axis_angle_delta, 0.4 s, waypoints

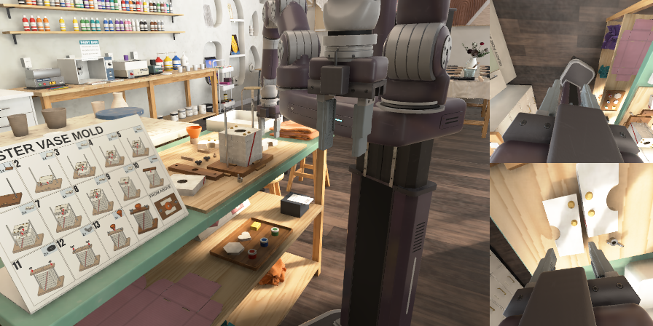R -78 -564 921, 0 1 -100, 41 -91 -1, 64. L 339 289 1156, -1 -1 -100, 35 -94 0, 42. Base. Camera 700 655 1307, -45 -83 -34, -88 48 -3

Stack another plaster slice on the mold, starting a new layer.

right position: -0.1 0.0 -2.9; rotation: -0.31 0.23 0.92 0.6
left position: 0.0 0.0 0.0
base: 0.0 0.0 0.0
